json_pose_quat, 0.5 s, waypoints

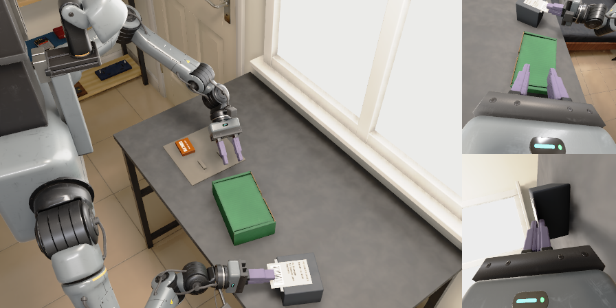R 488 -277 857, 96 -22 -17, -16 4 -99, 2. L 516 101 937, -3 -82 -57, -100 1 3, 37. Base. Camera 169 -895 2111, 22 64 -74, 94 -34 -1
{"right": {"position": [0.488, -0.277, 0.857], "rotation": [0.402, -0.476, 0.597, -0.505], "gripper": 0.002}, "left": {"position": [0.516, 0.101, 0.937], "rotation": [0.338, 0.628, -0.626, 0.315], "gripper": 0.037}, "base": [0.000, 0.000, 0.000]}

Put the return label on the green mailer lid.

{"right": {"position": [0.487, -0.277, 0.859], "rotation": [0.400, -0.478, 0.599, -0.503], "gripper": 0.000}}
